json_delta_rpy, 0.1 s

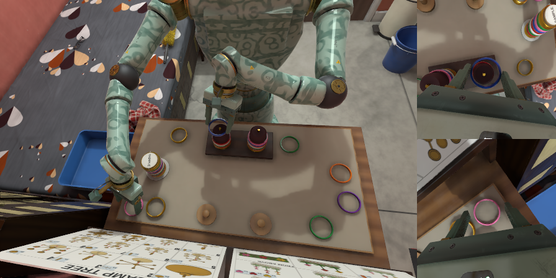R 721 -361 49, 38 -16 -91, -39 -92 0, 78. L 451 -74 150, 39 -17 -90, -39 -92 0, 67. Base. Camera 829 23 785, -45 -17 -88, -13 98 -12

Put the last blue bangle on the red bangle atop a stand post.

{"left": {"grip": 0.57}}
